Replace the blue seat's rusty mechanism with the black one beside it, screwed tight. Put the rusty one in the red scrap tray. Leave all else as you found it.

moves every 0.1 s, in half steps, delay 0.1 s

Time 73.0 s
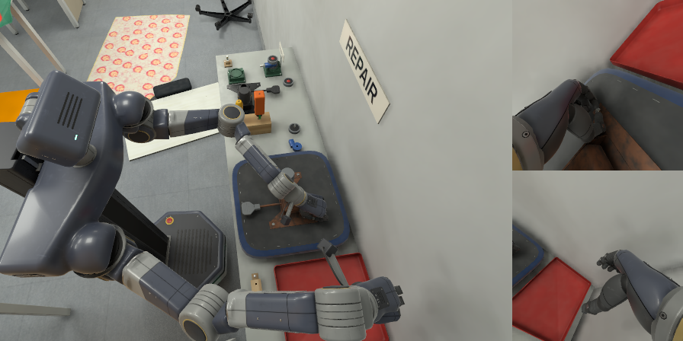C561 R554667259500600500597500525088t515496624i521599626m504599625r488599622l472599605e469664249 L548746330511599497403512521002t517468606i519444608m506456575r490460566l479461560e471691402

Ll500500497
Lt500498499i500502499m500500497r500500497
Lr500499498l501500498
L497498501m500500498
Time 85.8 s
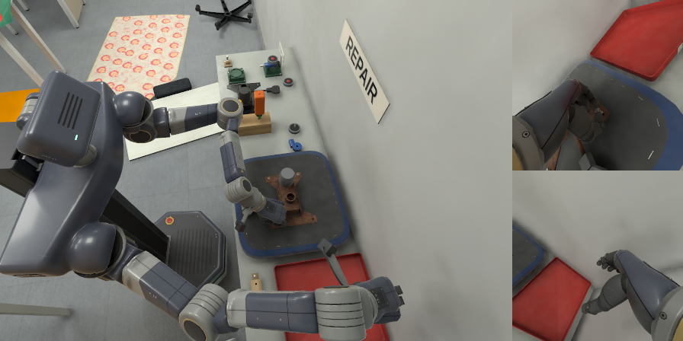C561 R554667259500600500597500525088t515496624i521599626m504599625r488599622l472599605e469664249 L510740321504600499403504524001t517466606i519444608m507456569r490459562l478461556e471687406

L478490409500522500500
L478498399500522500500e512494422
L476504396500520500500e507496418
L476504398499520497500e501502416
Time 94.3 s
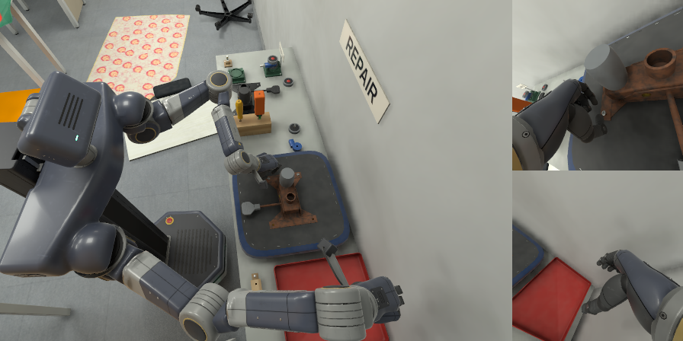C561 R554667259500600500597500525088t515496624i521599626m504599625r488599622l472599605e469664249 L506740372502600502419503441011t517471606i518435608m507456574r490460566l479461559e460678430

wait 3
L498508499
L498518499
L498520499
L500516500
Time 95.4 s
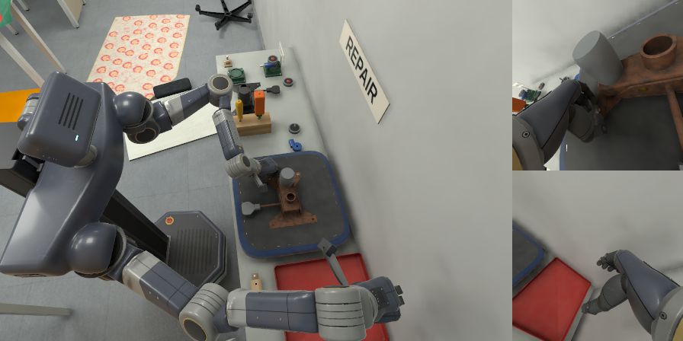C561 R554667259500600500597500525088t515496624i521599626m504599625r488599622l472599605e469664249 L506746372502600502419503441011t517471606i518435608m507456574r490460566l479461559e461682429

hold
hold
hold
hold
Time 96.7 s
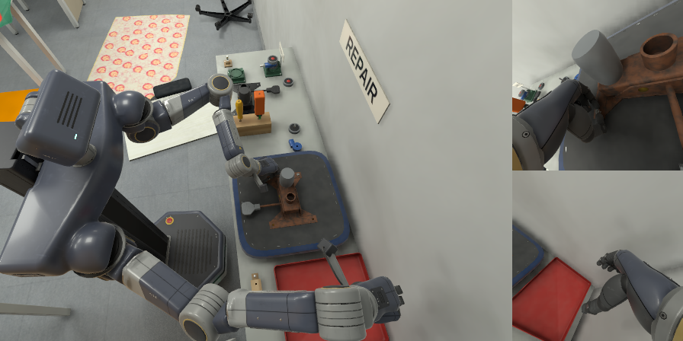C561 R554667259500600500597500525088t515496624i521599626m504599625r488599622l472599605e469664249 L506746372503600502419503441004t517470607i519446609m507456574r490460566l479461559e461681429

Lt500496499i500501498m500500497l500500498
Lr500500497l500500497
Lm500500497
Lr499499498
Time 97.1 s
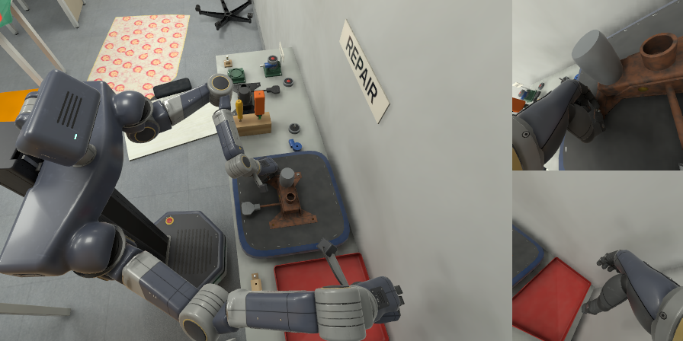C561 R554667259500600500597500525088t515496624i521599626m504599625r488599622l472599605e469664249 L506746372502600502419503441001t517467606i519445608m507456571r491460563l479461557e461681429

hold
hold
L497492501
L497482501
L498474499
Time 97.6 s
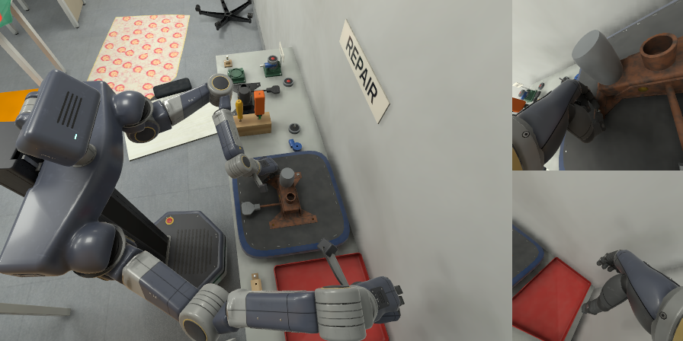C561 R554667259500600500597500525088t515496624i521599626m504599625r488599622l472599605e469664249 L506745372502600502419503441001t517467606i519445608m507456570r490459562l479461556e460681429

L498468499
L498460499e502474501
L497448497500502500500
L490430491500508500500
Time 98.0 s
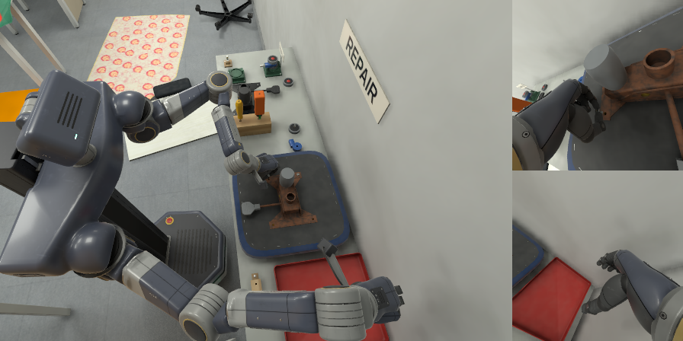C561 R554668259500600500597500525088t515496624i521599626m504599625r488599622l472599605e469664249 L506738372503600502419503441001t517467606i519445608m507456570r490459562l479461556e460676430

L485416483500514500500e497460501
L474416464500522500500e501458496
L463426444500528500500e507458483
L453450430500530500500
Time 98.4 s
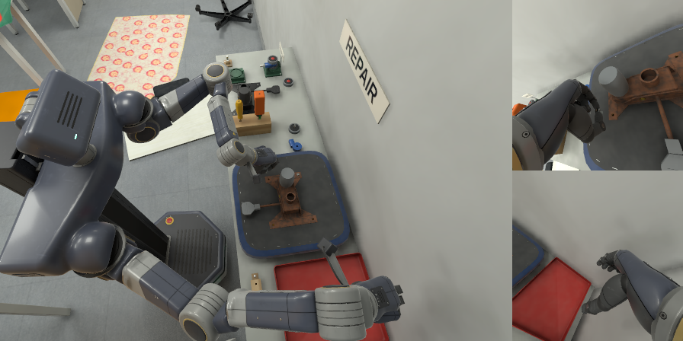C561 R554667259500600500597500525088t515496624i521599626m504599625r488599622l472599605e469664249 L502720366503600502412503452001t517467606i519445608m507456570r490459562l479461556e461666428

L446476418500532500500
L441500414500532500500
L442518412500530500500e531504441
L449526410500530500500e531506436
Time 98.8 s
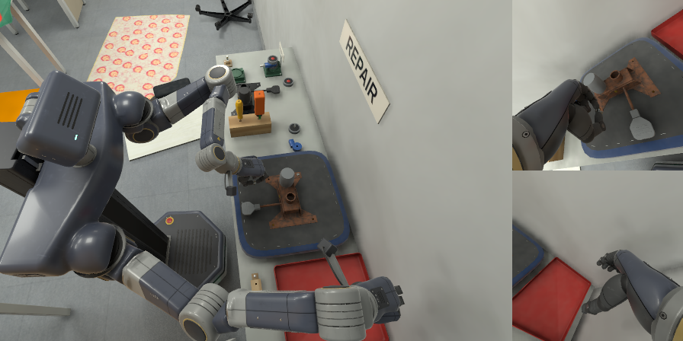C561 R554667259500600500597500525088t515496624i521599626m504599625r488599622l472599605e469664249 L490716347504600501403504475001t517467606i519445608m507456570r490459562l479461556e467666416

L456528408500532500500e528516431
L465530405497532501500e522516429
L476530402497532501500
L487530402500534500500
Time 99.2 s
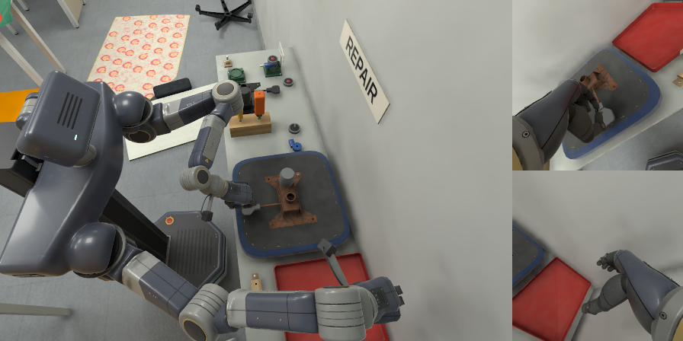C561 R554668259500600500597500525088t515496624i521599626m504599625r488599622l472599605e469664249 L482723326503600500400503499001t517467606i519445608m507456570r490459562l479461556e472669400

L497530403500534500500e508520433
L508528402498532499500e505516439
L518528403498530499500e503522444
L528528406498530499500e500524448
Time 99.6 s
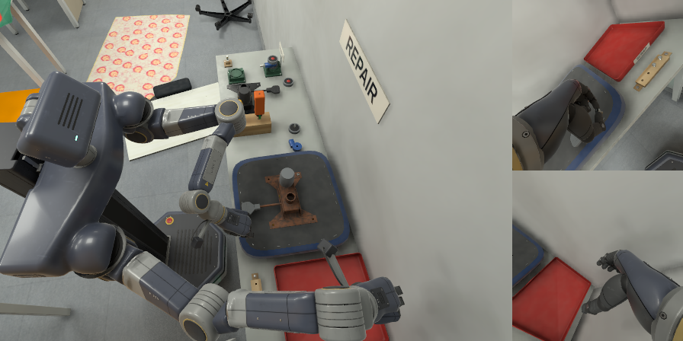C561 R554667259500600500597500525088t515496624i521599626m504599625r488599622l472599605e469664249 L482730304503600500403503524001t517467606i519445608m507456570r490459562l479461556e474673385

L534530406498530499500e497522449
L539532410496530499500e494522446
L538536413496532499500
L534544419498532499500
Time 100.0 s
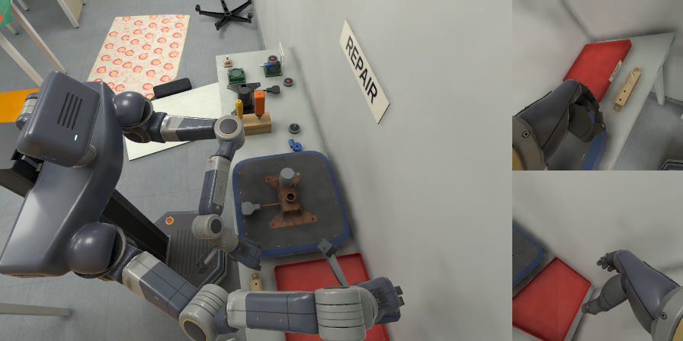C561 R554668259500600500597500525088t515496624i521599626m504599625r488599622l472599605e469664249 L490737282503600499411503546001t517467606i519445608m507456570r490459562l479461556e472678372

L531552430498532499500
L523552453496526499500e489530467
L514544475496518499500e492526485
L507530490e495520490
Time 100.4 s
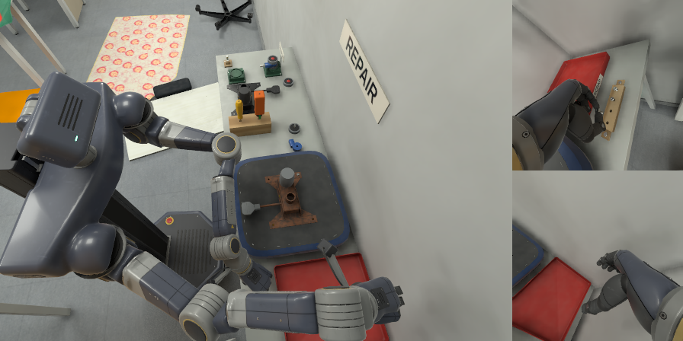C561 R554667259500600500597500525088t515496624i521599626m504599625r488599622l472599605e469664249 L495749268502600498423503564001t517467606i519445608m507456570r490459562l479461556e470685365

L503518499498502499500e497514497
L501508503
L501504504
L499502502
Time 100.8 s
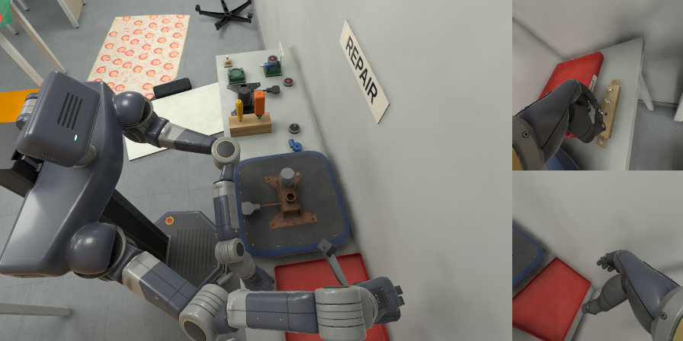C561 R554667259500600500597500525088t515496624i521599626m504599625r488599622l472599605e469664249 L496753267502600498425503566001t517467606i519445608m507456570r490459562l479461556e470687364

hold
hold
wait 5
L495502503501502498500
L491506501
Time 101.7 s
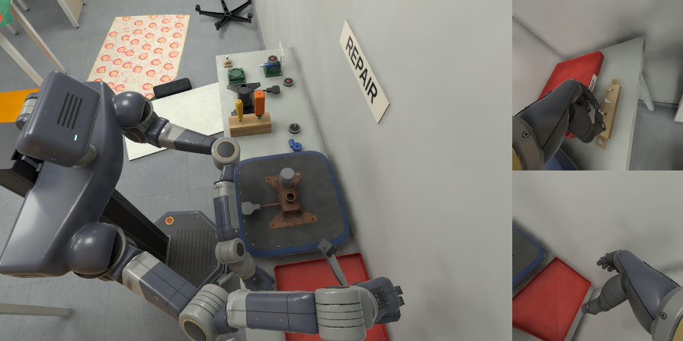C561 R554667259500600500597500525088t515496624i521599626m504599625r488599622l472599605e469664249 L496753267502600498425503566001t517467606i519445608m507456570r490459562l479461556e469687364

L491508501
L494508500
L497506501
L501506503
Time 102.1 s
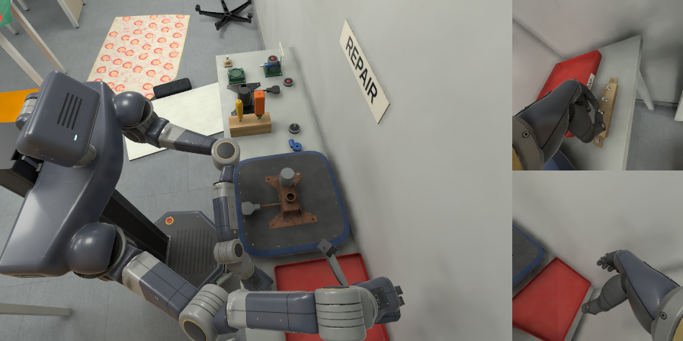C561 R554667259500600500597500525088t515496624i521599626m504599625r488599622l472599605e469664249 L495755267503600498426503567001t517467606i519445608m507456570r490459562l479461556e469688364

L503504503
L501504503
L499504502
L499504502
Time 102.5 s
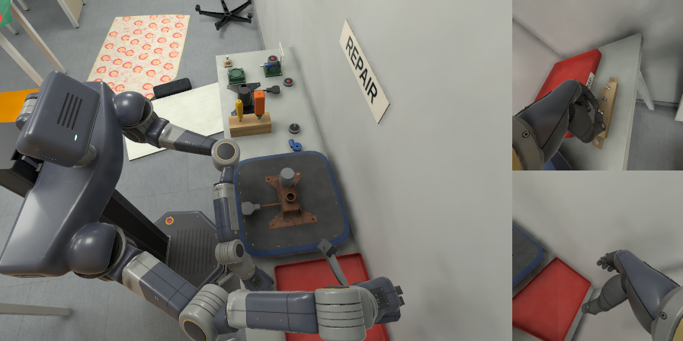C561 R554667259500600500597500525088t515496624i521599626m504599625r488599622l472599605e469664249 L496756267503600498426504567001t517467606i519445608m507456570r490459562l479461556e469689364

L499504502
L497504501
L497504501
L497506501
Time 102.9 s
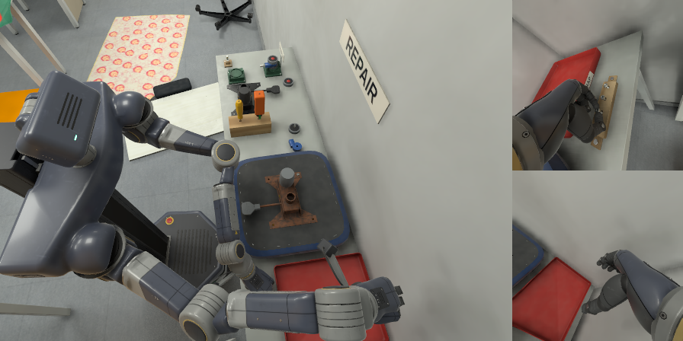C561 R554667259500600500597500525088t515496624i521599626m504599625r488599622l472599605e469664249 L496758267503600498426504567001t517467606i519445608m507456570r490459562l479461556e469690363

hold
hold
hold
Li500501500
Lt500500499i500501500
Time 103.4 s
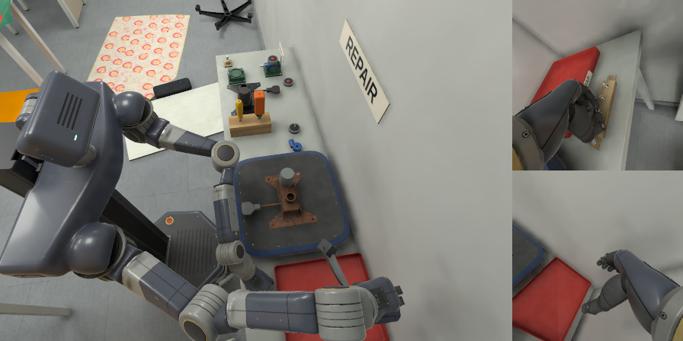C561 R554667259500600500597500525088t515496624i521599626m504599625r488599622l472599605e469664249 L496759267503600498426504567001t517467606i519445608m507456570r490459562l479461556e469690363

Lt500502500i500498500
Lt500504501i500497499
Lt500505500i500496499
Lt500505501i499492500m500500501r500500501l500500501
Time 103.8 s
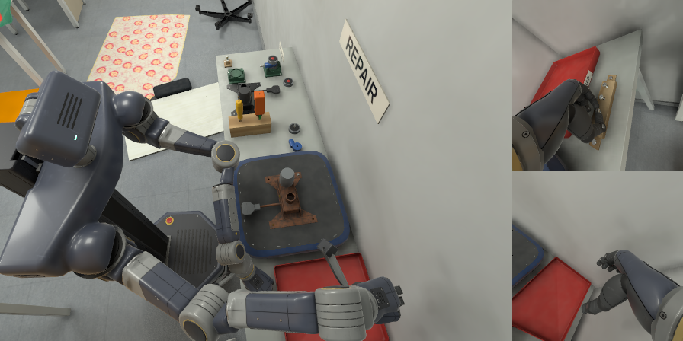C561 R554667259500600500597500525088t515496624i521599626m504599625r488599622l472599605e469664249 L496759267503600498426504567005t517470606i519443608m507456570r490459562l479461556e469690363

Lt500501500m500500502r500500502l500500502
Lm500500503
L497490503m500500503r500500502l500500502
L497476503r500500502
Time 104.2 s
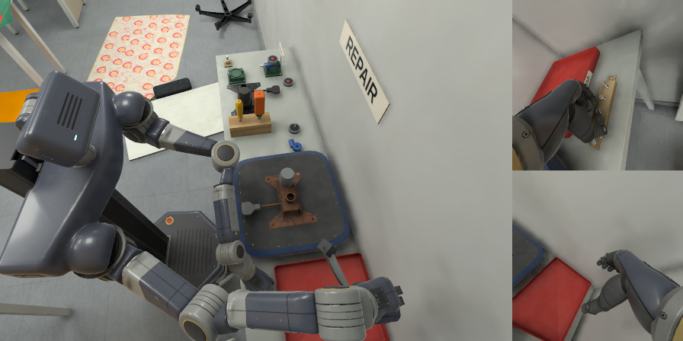C561 R554667259500600500597500525088t515496624i521599626m504599625r488599622l472599605e469664249 L496758267503600498426503567011t517472607i518435608m507456572r490459564l478461558e469690364

L499464504
L499462504m499500501l501500501e505476504
L503456516500504500500
L509446532500508500500
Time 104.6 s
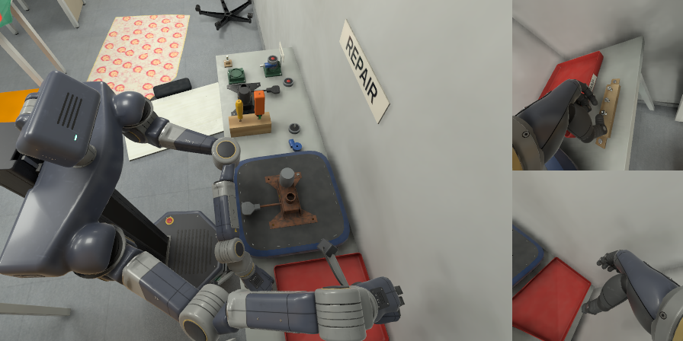C561 R554667259500600500597500525088t515496624i521599626m504599625r488599622l472599605e469664249 L496751268503600498426504567011t517471607i518435608m506456574r490459566l479461559e470685366

L518440550500510500500
L524442569500512500500e516472576
L528448582500512500500e512474588
L530456589500512500500e506484586
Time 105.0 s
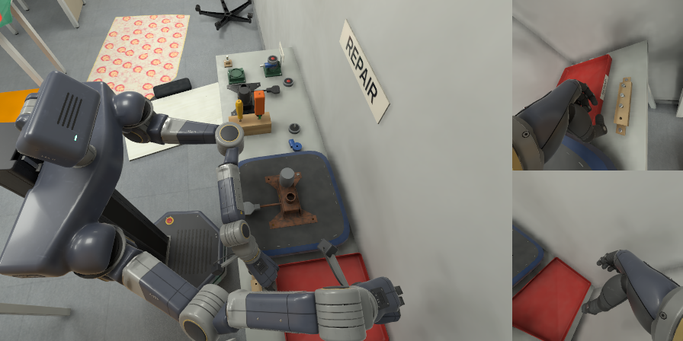C561 R554667259500600500597500525088t515496624i521599626m504599625r488599622l472599605e469664249 L501738280503600497432504573011t517471607i518435608m506457574r490459566l479461560e474679382

L530462591500512500500e500488586
L532464592500510500500e494488586
L534468592501510503500e489492582
L534468592501512503500
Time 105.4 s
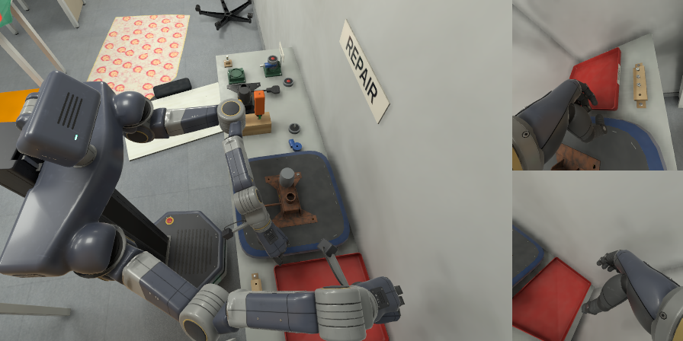C561 R554667259500600500597500525088t515496624i521599626m504599625r488599622l472599605e469664249 L508730300503600497438504578011t517471607i518435608m506457574r490459566l479461560e472676402

L531468594500512500500
L531468594500512500500
L533468594500512500500e477500560
L534468592500510500500
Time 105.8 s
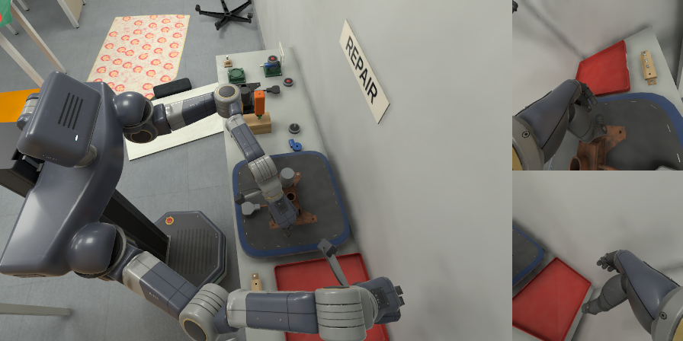C561 R554667259500600500597500525088t515496624i521599626m504599625r488599622l472599605e469664249 L516723321502600497445504584011t517471607i518435608m506457574r490459566l479461560e467677418

L534468592502510501500
L532470592502512501500
L534470592500512500500
L533470594500510500500e483502526
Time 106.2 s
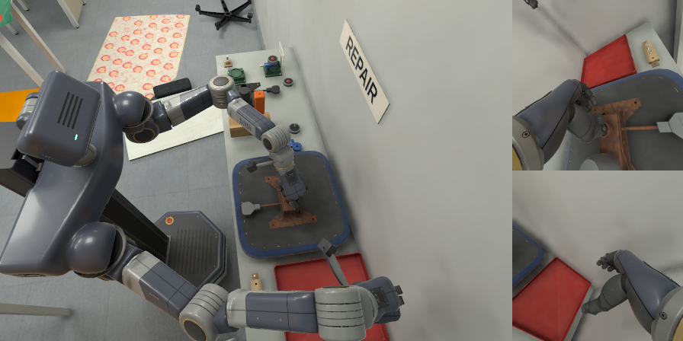C561 R554667259500600500597500525088t515496624i521599626m504599625r488599622l472599605e469664249 L524716342502600497453504588011t517471607i518435608m506457574r490459566l479461560e462679427

L533478594500512500500e488498519
L533492594502512501500e495502509
L532516590502512501500e494514506
L530542579500512500500e498526499
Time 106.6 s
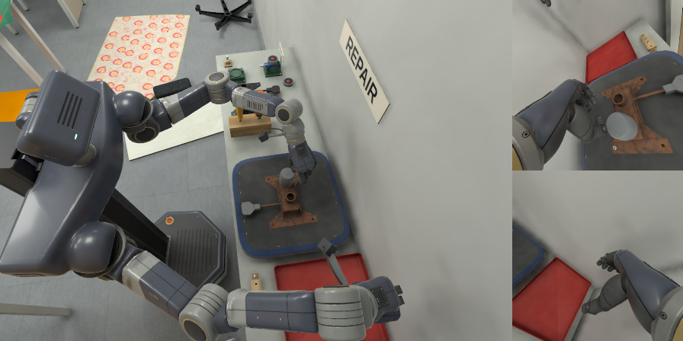C561 R554667259500600500597500525088t515496624i521599626m504599625r488599622l472599605e469664249 L532713363502600497460504592011t517471607i518435608m506457574r490459566l479461560e460680431

L522566562500512500500e497538495
L514584542502510501500e499540491
L507584525503506499500e501540490
L503568511e499534491
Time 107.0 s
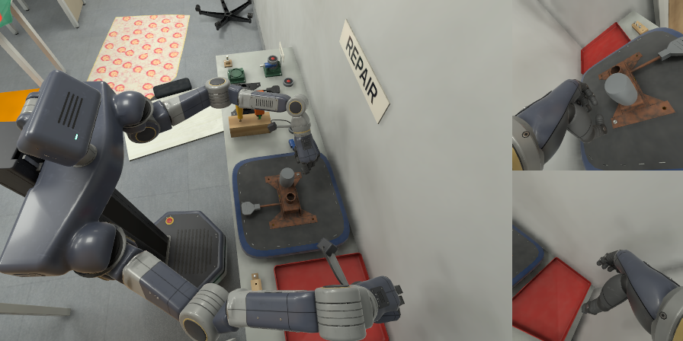C561 R554667259500600500597500525088t515496624i521599626m504599625r488599622l472599605e469664249 L536729375501600497468504595011t517471607i518435608m506457574r490459566l479461560e459689430

L499548504e501524492
L497528501e502514492
L497516501500500500500
L498508499
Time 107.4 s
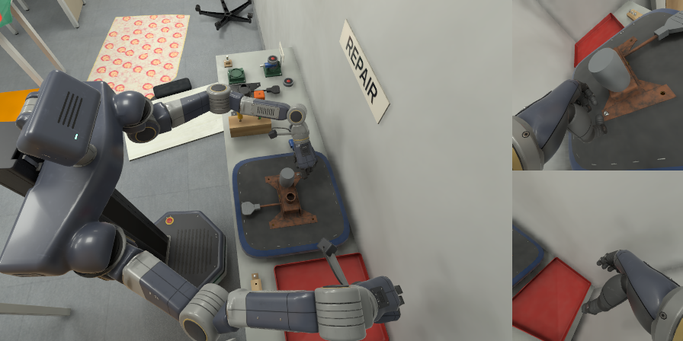C561 R554667259500600500597500525088t515496624i521599626m504599625r488599622l472599605e469664249 L537739376502600497469503595011t517471607i518435608m506457574r490459566l479461560e458692429

L498504499
hold
hold
hold
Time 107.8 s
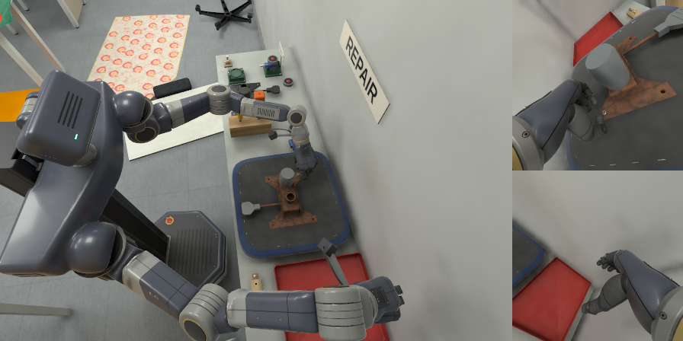C561 R554667259500600500597500525088t515496624i521599626m504599625r488599622l472599605e469664249 L537740376501600497469504595011t517471607i518435608m506457574r490459566l479461560e458693429

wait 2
L496510499
L494520498
L494522498
L498518499
L498514499
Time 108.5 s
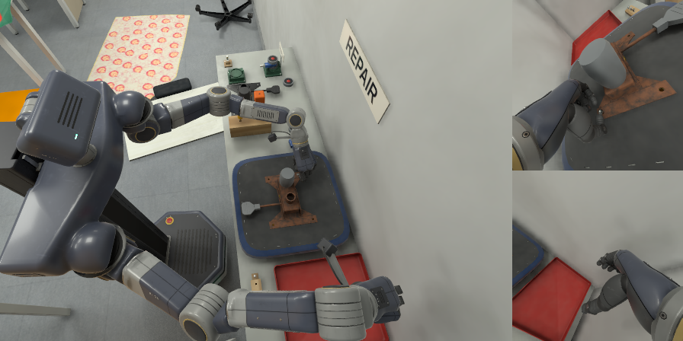C561 R554667259500600500597500525088t515496624i521599626m504599625r488599622l472599605e469664249 L536744376501600497469503595011t517471607i518435608m506457574r490459566l479461560e458695429

L498512499
L497506501
hold
hold
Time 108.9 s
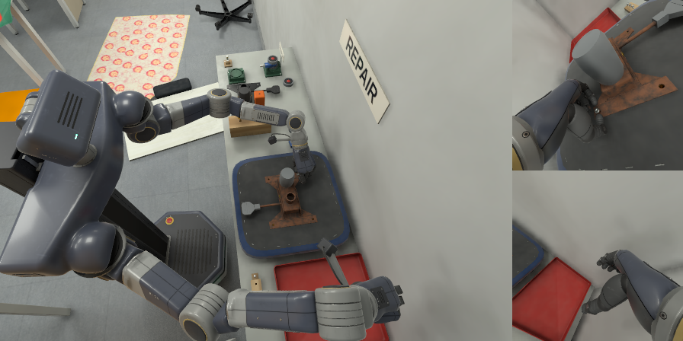C561 R554667259500600500597500525088t515496624i521599626m504599625r488599622l472599605e469664249 L536747376501600497469504595011t517471607i518435608m506457574r490459566l479461560e458696428

hold
Lt500495500i500505500
hold
Li500505500
Lt500498500i501506500
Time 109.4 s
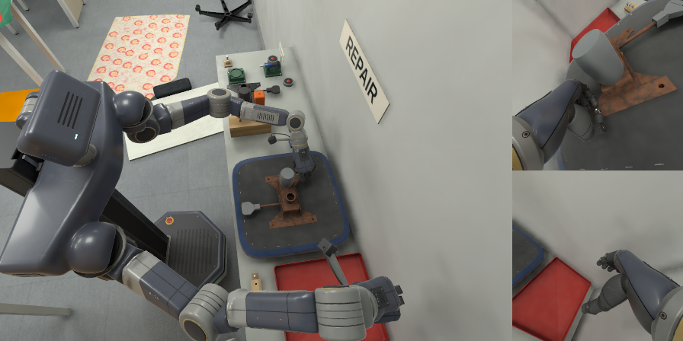C561 R554667259500600500597500525088t515496624i521599626m504599625r488599622l472599605e469664249 L536746376501600497469504595004t517467607i518439608m506457574r490459566l479461560e458696428

Lt500499500i501506500
L498500499t500498500i501506500
Lt500500499i500501499
Li500502498m500500499r500500499l500500499
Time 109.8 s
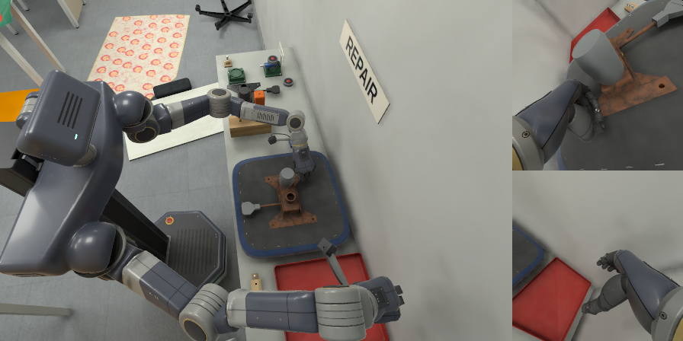C561 R554667259500600500597500525088t515496624i521599626m504599625r488599622l472599605e469664249 L537746375502600497469504595001t517467607i519444609m506457574r490459566l479461560e458696428

Lm500500497r500500498l500500498
Lt500498499i500503499r500500497l500500497
Lm500500497r500500497
hold
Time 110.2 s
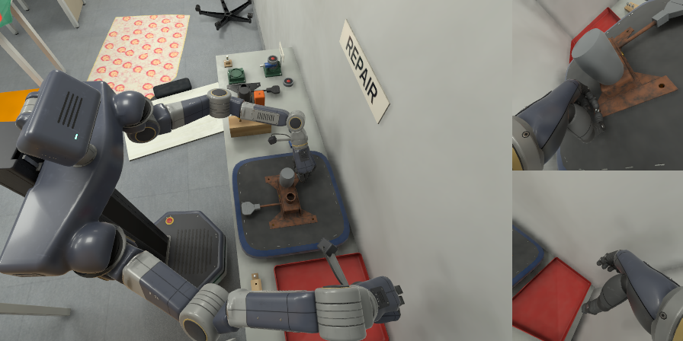C561 R554667259500600500597500525088t515496624i521599626m504599625r488599622l472599605e469664249 L536747376501600497469504595001t517466606i519444608m506457571r490460563l479461557e458697428

Ll500500499
L497494501m500500499
L497486501
L498478499
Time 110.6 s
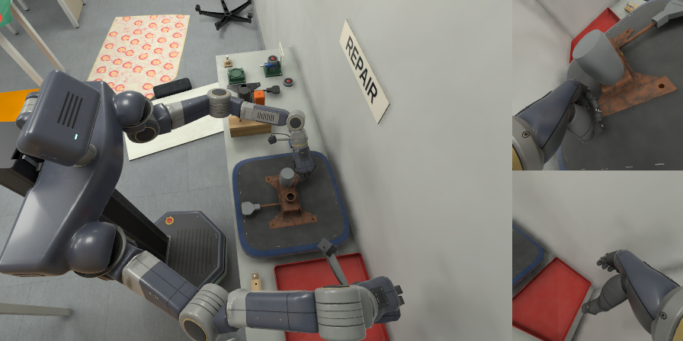C561 R554667259500600500597500525088t515496624i521599626m504599625r488599622l472599605e469664249 L536745376501600497469503595001t517466606i519444608m506456570r490460562l478461556e458696428

L496472499
L496460499e505476504
L499444497e510466501
L500424487499496502500e509464497
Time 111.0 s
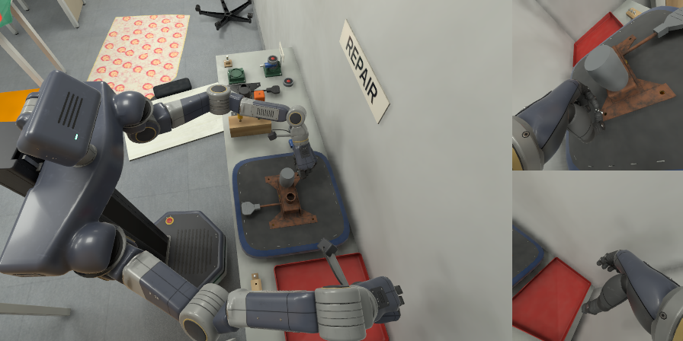C561 R554667259500600500597500525088t515496624i521599626m504599625r488599622l472599605e469664249 L536737375502600497469503595001t517466606i519444608m506456569r490460562l478461556e459691430

L498410472500494500500e513458493
L500412454500492500500e517450486
L502424434500490500500
L504448415500488500500
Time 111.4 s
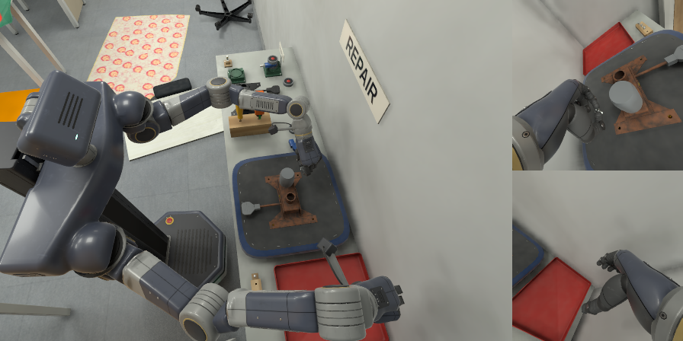C561 R554667259500600500597500525088t515496624i521599626m504599625r488599622l472599605e469664249 L537718365501600497463503593001t517466606i519444608m506456569r490460562l478461556e462681427

L504476401500488500500
L503500396500488500500e528492446
L503516398498488499500e526496445
L498524399498488499500e525502441
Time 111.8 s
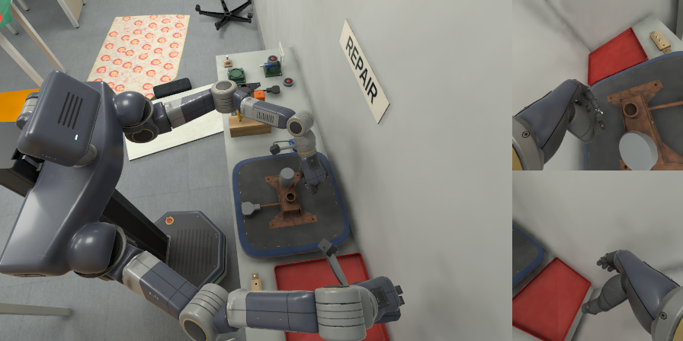C561 R554667259500600500597500525088t515496624i521599626m504599625r488599622l472599605e469664249 L538717343501600497454503589001t517466606i519444608m506456569r490460562l478461556e468678416

L492528401501488498500e520504443
L481528402501488498500e518504445
L472528403498488499500e514502448
L463528406498488499500e511500451
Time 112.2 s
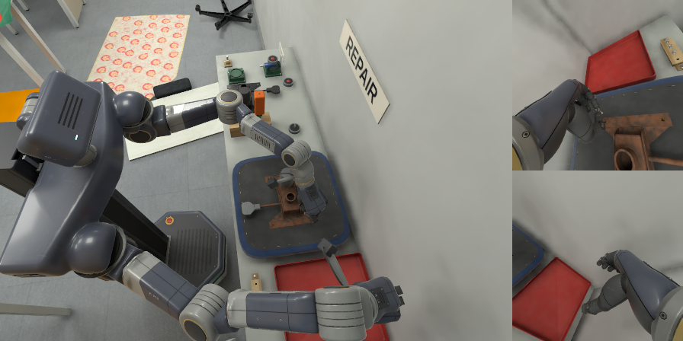C561 R554667259500600500597500525088t515496624i521599626m504599625r488599622l472599605e469664249 L535724320501600497446503584001t517466606i519444608m506456569r490460562l478461556e472678404

L452528412501488498500e508498456
L444528417501488498500e508494454
L437528421498488499500
L429526427498488499500
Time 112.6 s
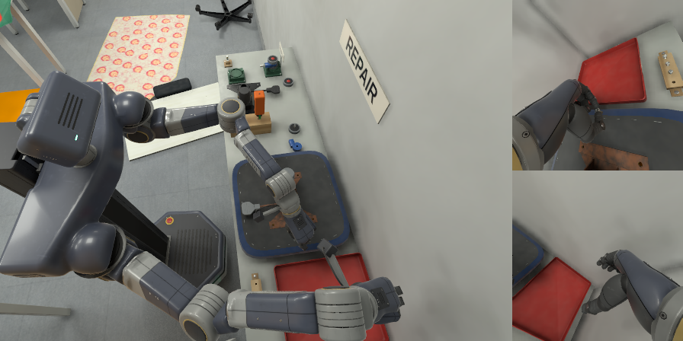C561 R554667259500600500597500525088t515496624i521599626m504599625r488599622l472599605e469664249 L524730301502600497439503579001t517466606i519444608m506456569r490460562l478461556e473677394

L423526432500490500500
L422530435500490500500e501496450
L421536437500488500500e499500445
Re501498503 L426540441498486499500e497510442
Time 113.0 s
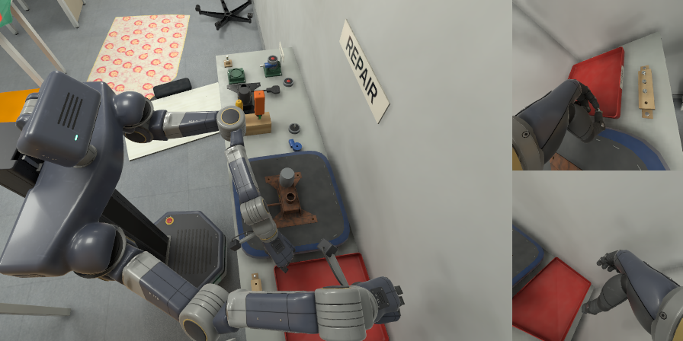C561 R554667259500600500597500525088t515496624i521599626m504599625r488599622l472599605e469664249 L507737286502600498432503574001t517466606i519444608m506456569r490460562l478461556e474676384

L431550445500486500500e493520441
L444552457500488500500e492526447
L464550474500492500500e492528460
L481540488500494500500e494518479
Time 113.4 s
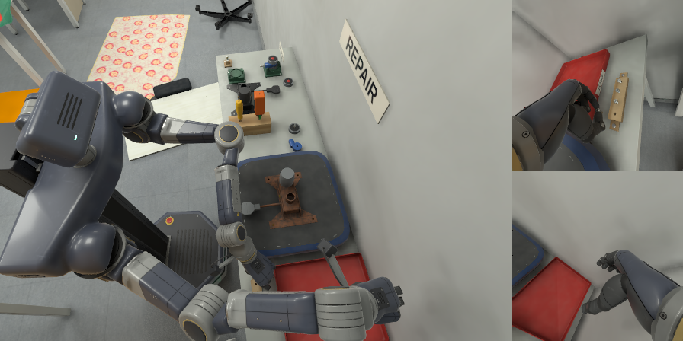C561 R554667259500600500597500525088t515496624i521599626m504599625r488599622l472599605e469664249 L495749276503600498426503568001t517466606i519444608m506456569r490460562l478461556e472681372

L489526494
L496512499
L499506502
hold
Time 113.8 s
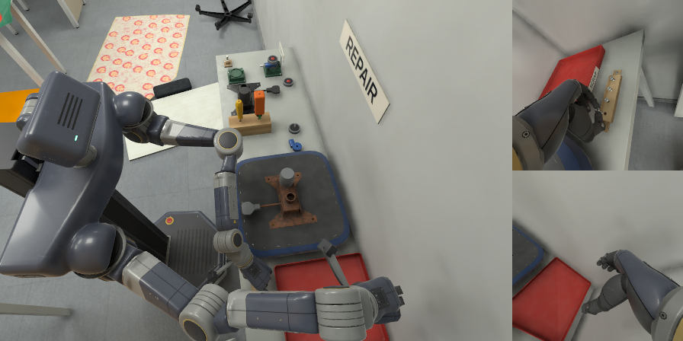C561 R554667259500600500597500525088t515496624i521599626m504599625r488599622l472599605e469664249 L494753275503600498425503567001t517466606i519444608m506456569r490460562l478461556e472683371

L497500503
hold
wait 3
L498502499
L496506499498500499500
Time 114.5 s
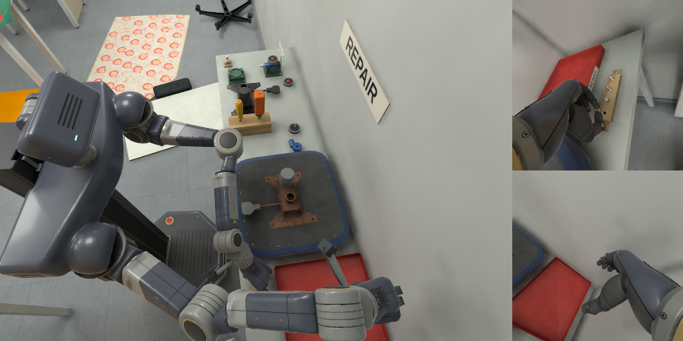C561 R554667259500600500597500525088t515496624i521599626m504599625r488599622l472599605e469664249 L494754275503600498425503567001t517466606i519444608m506456569r490460562l478461556e472684371

L494508500
L495508503
L499506502
L501504503
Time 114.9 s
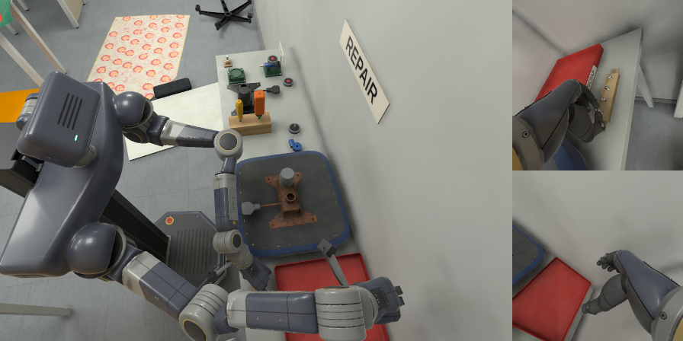C561 R554667259500600500597500525088t515496624i521599626m504599625r488599622l472599605e469664249 L494756275503600497425504567001t517466606i519444608m506456569r490460562l478461556e472685370

L501504503
L501504503
L502502501
L500502500
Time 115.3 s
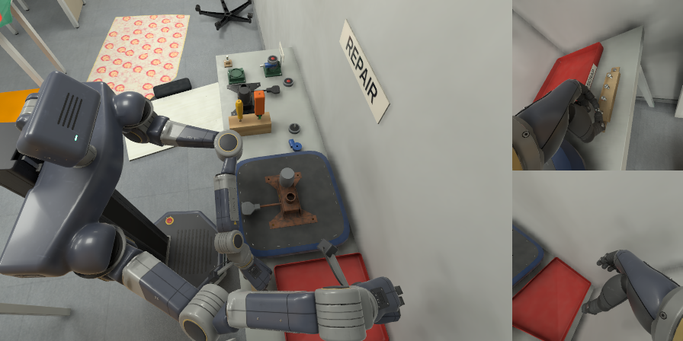C561 R554667259500600500597500525088t515496624i521599626m504599625r488599622l472599605e469664249 L495757275503600497425504567001t517466606i519444608m506456569r490460562l478461556e471686370

L497504501
L497506501
L497506501
L497506503
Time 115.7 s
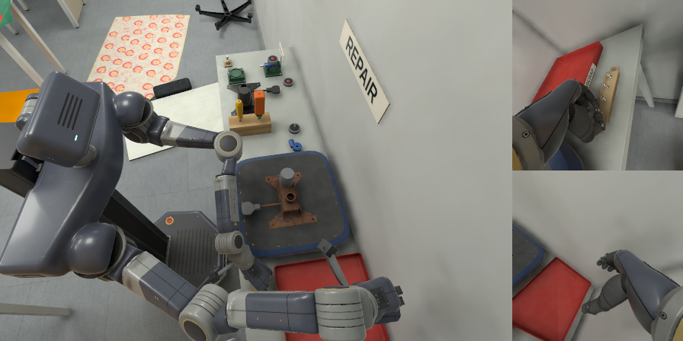C561 R554667259500600500597500525088t515496624i521599626m504599625r488599622l472599605e469664249 L495758274503600497425504567001t517466606i519444608m506456569r490460562l478461556e471687370

hold
hold
hold
Li500501499
